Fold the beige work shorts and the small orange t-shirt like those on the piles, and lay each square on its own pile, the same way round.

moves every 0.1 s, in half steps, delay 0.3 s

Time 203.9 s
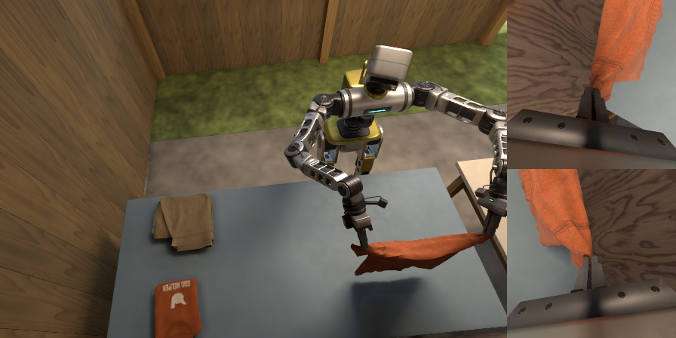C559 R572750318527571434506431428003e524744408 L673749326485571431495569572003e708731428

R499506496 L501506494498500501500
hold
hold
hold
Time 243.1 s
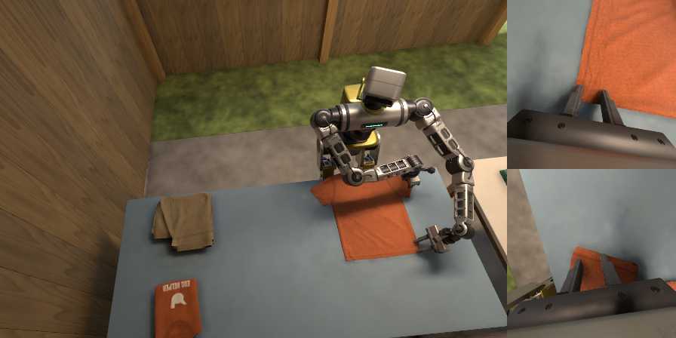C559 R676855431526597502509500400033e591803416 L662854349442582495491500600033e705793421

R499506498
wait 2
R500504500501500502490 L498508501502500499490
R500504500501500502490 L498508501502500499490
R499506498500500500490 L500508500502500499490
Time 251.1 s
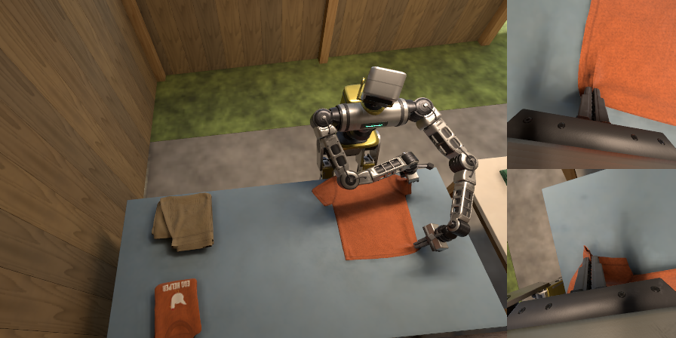C559 R674844431539592503508500400004e583802411 L661851349456590493492504600002e707789420

R456456495503500479500 L482484498496498476500
R450458497503500479500 L479484497495498474500
R445462496503500479500 L476484497495498474500
R440470496503500479500 L474488498495498474500
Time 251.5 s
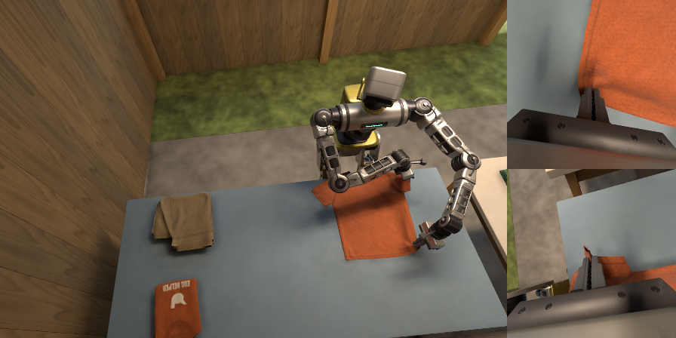C559 R667833430552585504509500400004e571802407 L658847348472595490491508599002e706784418

R436478494503500476500 L474492498494498473500
R433484493503500476500 L473494496494496473500
R431492493502500477500 L472496497495496474500
R431500493502500477500 L473500499495496474500
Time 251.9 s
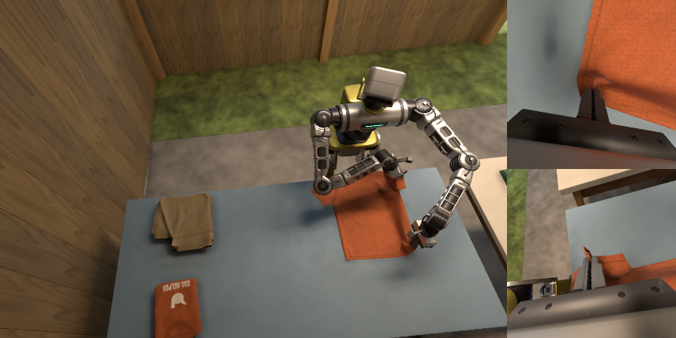C559 R654824430565575505508500400004e553805406 L653844348491599486492513599002e700779413

R432508495503498476500 L473504499494494473500
R435514495503498476500 L473506496494494473500
R439522495502500477500 L476510497495494474500
R445528496503500479500 L477512498496494476500
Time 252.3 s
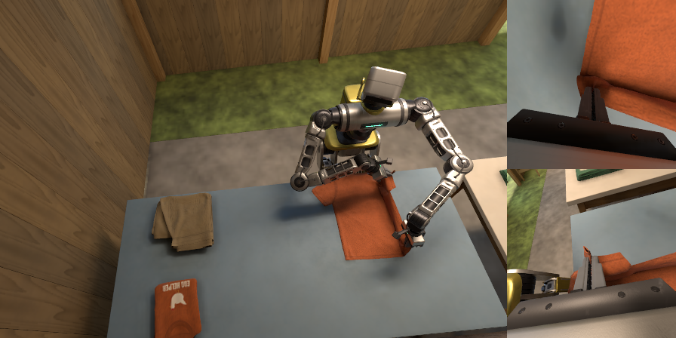C559 R639822428578562506508500400004e527807415 L647843348512598482492519598002e689777409

R450532497503498479500 L480514499496496476500
R453536495503498479500 L482514498495496477500
R461538495501500480500 L484514498494494480500
R466538496501502483500e477512553 L487514499495494482500
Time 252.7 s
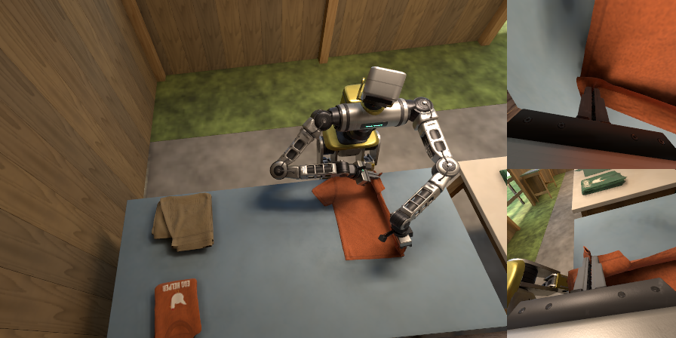C559 R627826427587549507509500400004e505803430 L642844347530593480492524597002e675777406

R472538497502500484500e486532562 L489516498495496482500
R477536498501498483500 L490516499495496482500
R483534499501500483500 L493514500496494483500
R486532500500500486500 L494514499497496485500
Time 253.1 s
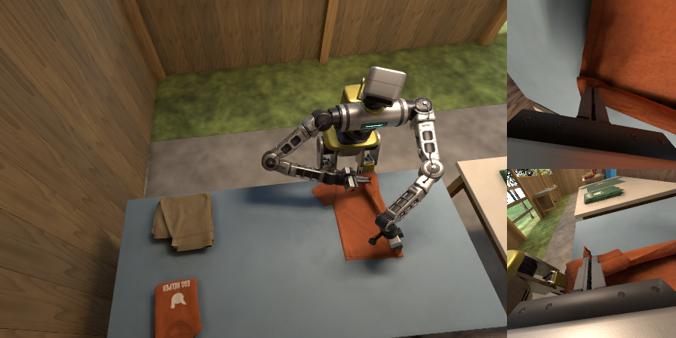C559 R616835426594534508508500400004e497800440 L638848347547585478492529595002e662780406

R488528500500500488500 L494512499497496488500
R492526498501500490500 L494510499498496489500
R494516499 L497506499
R498506501
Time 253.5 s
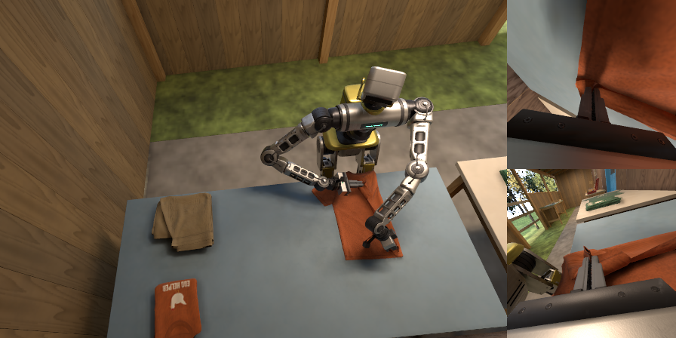C559 R612843426597522508508500400004e497808452 L636851347559578478493532594002e650784409

R501502502500500500500 L502502499
hold
hold
hold
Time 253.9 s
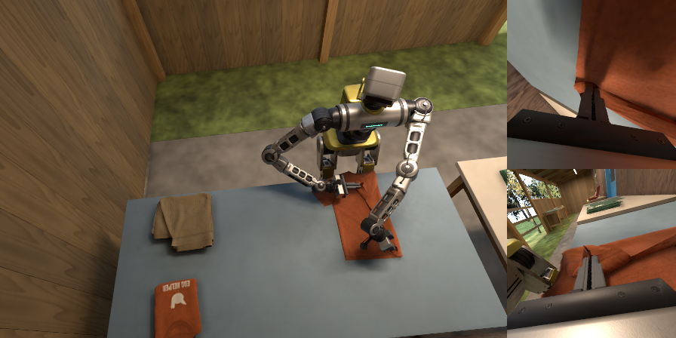C559 R610846426598518508508500400004e498811455 L635852347563575478492534594002e644786411

hold
R507482500499500506500 L504494499502502506500
R517468501499498513500 L509486499503504512500
R523462502498498516500 L512482500504504517500
R524462503498500516500 L511482502504504517500
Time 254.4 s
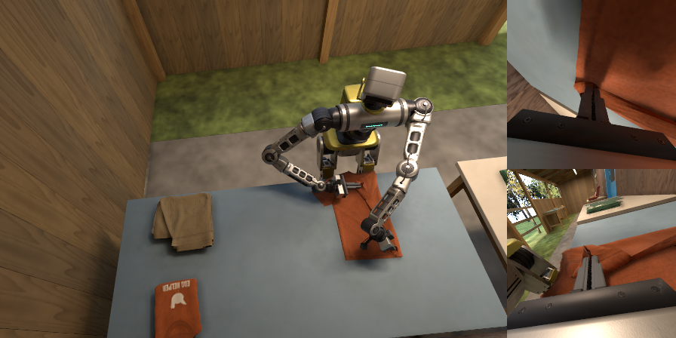C559 R610846426598518508508500400004e498811455 L635852347562575478492534594002e644787411

R528462503498500516500 L513482501505506518500
R530466502499500517500 L514484500505506518500
R531470504501500516500 L514488500505504518500
R532474505500500514500 L513490501505504518500
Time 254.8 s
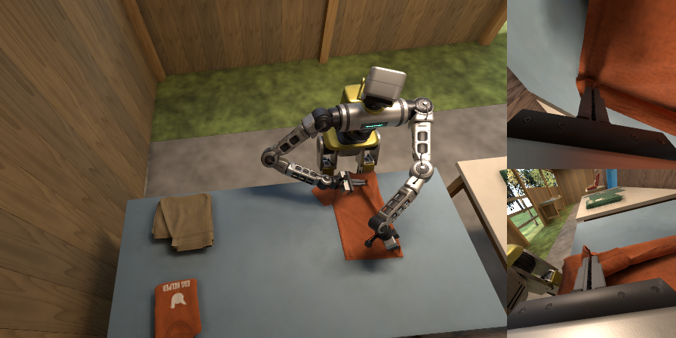C559 R615839426596528508509499400004e497804446 L637849347553582479492530595002e657781407

R540478507498500518500 L516492502505506518500
R553480504497500521500 L520494501505504518500
R560484501498502523500 L526496500503504519500
R564484503498502523500 L527498501504504521500
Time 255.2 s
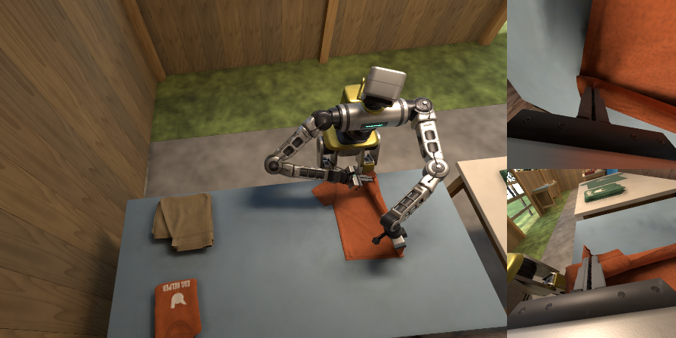C559 R622832427592539509509500400004e501799432 L641846347540589480492525596002e669778406

R554486503498502523500 L521498503504504521500
R538492504498502523500 L514500503503504519500
R513500501499500510500 L506502501502502506500
R492504498502500492500 L499502498498498489500
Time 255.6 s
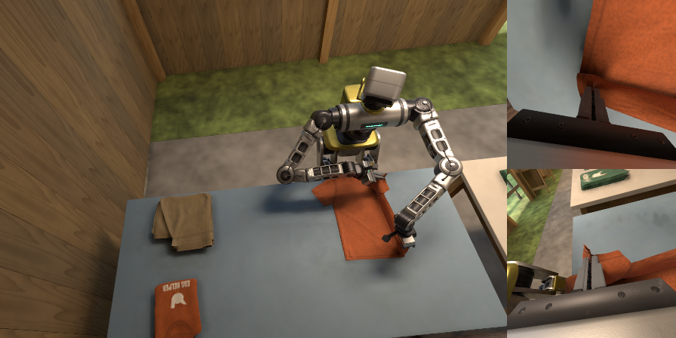C559 R635828428584554508509500400004e517808422 L646845347526595482492521597002e682777407

R472510497503500479500 L489502498495496477500
R458514499502500474500 L484502498495494474500
R454518499503500476500 L484504498496494476500
R456520498502498477500 L484506498495494477500
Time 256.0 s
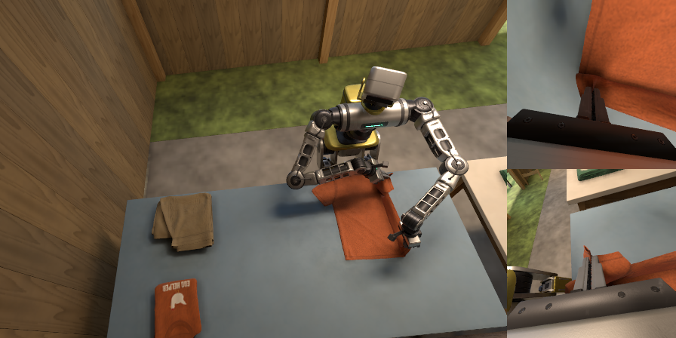C559 R639827428580560507509500400004e524809418 L647845347521596483492519598002e685777408

R462522496502498477500 L486508500495494477500
R467522498503500479500 L487508499496496479500
R474522498502500482500 L489508498495496482500
R482522495500500486500 L493508500496496486500
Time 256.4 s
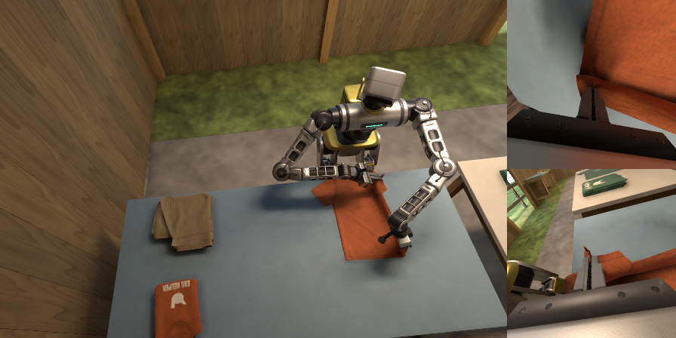C559 R630831428589544508509500400004e508805429 L644846347539590481491525597002e673777406

R485520495501500487500 L493508500495496489500
R486522500501500487500 L493510500497496488500
R483528499501500483500 L492512498497496485500
R483532499501500483500 L492514498496496483500
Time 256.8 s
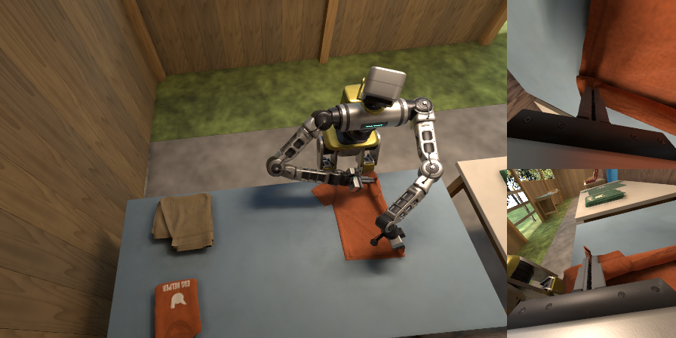C559 R624836427595531508509500400004e502801432 L641848347552583479492529595002e663780406

R483532499501500483500 L492512498495496484500
R487524499500500486500 L493508500496498491500
R494512499
L499502498499500498500
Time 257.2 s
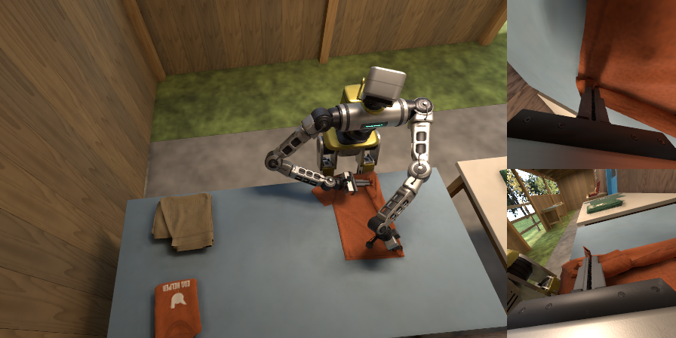C559 R620842426598520508509500400004e502812447 L640850347561576479492532594002e652784408

R501500502
hold
hold
hold
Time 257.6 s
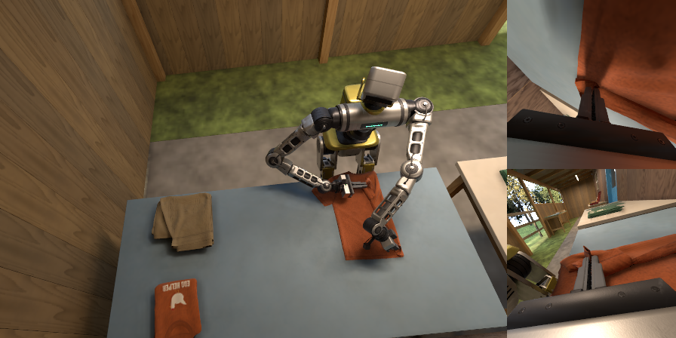C559 R618845426599514508509500400004e503815453 L639851347565573479492534594002e647786410

hold
hold
R490500499499500503522 L497498499501500504523
R479498497501500504500 L493496500500502507500
R472496497499500506500 L488492500500504507500
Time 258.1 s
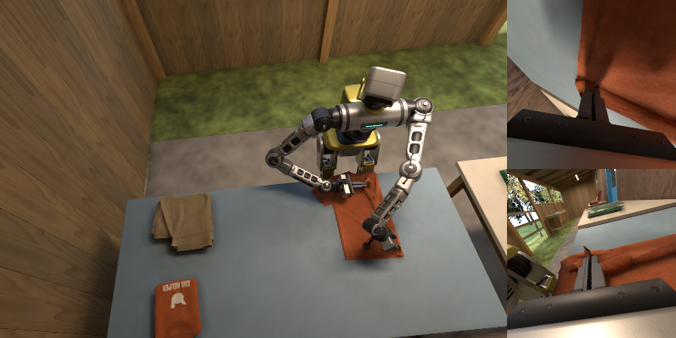C559 R618845426599514508509500400004e503815453 L639851347565573479492534594002e647786410

R469494496500500507500 L487488502499504510500
R467490498499500510500 L487484502500502514500
R466486496499500513500 L486482504501504516500
R466484496499500520500 L485476503505506523500
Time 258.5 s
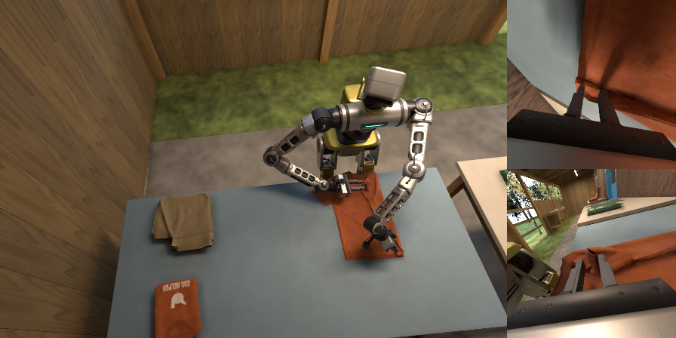C559 R614845426598517508509500400026e500812453 L637850347562575478493534594025e649784409

R465480494499500524500 L485470503510508527500
R468472495498500523500 L486466504510508527500
R472470494498500523500 L486466504510508527500
R477470494497500521500 L488466503508506523500
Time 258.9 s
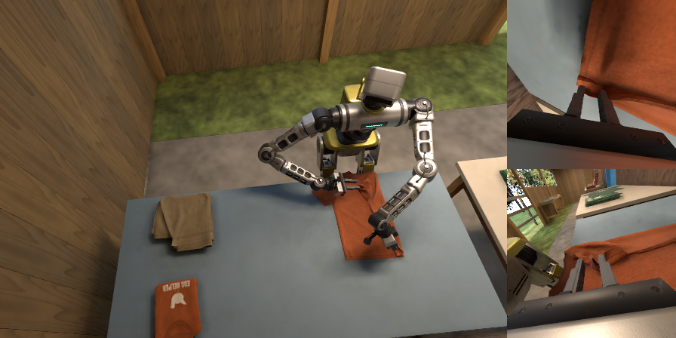C559 R606842425595530508509500400026e494802452 L634845347548585478491530595025e658779406

R482474495498500516500 L492472503507504517500
R489486498501500509500 L497484502504502509500
hold
R500500500500500500500 L500500500
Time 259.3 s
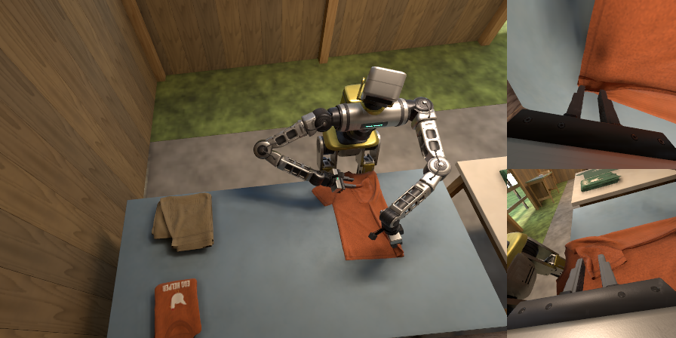C559 R600836424590544507508500400026e489790449 L631838348532593481492523597025e667774405

L500500500500500500500
hold
R503500501 L503500501501500502519
R520502508499498510500e511506473 L510502501503500505500
R538504514499498520500 L519502500504500509500
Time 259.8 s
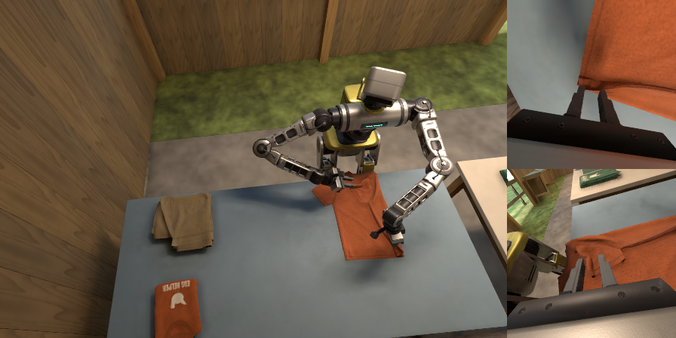C559 R599834424588547507508500400026e488787449 L631836349527595482492520598025e669773405

R546506515497500524500 L523504499506502513500
R544506516498500526500 L523504502506502513500
R542506513498502526500 L521506503506502513500
R541508511496502527500 L522506500506502513500
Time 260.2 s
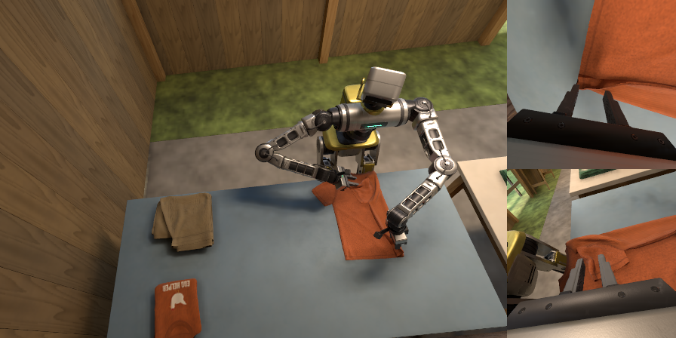C559 R604835426583556508509500400026e490789444 L634836348523596485491518598044e673773405

R539508512496502527500 L522508500507500514500
R538508514497502528500 L523508502509500513500
R538508514497500528500 L521510503509502513500
R535510513497500528500e595518440 L520510501507502514500
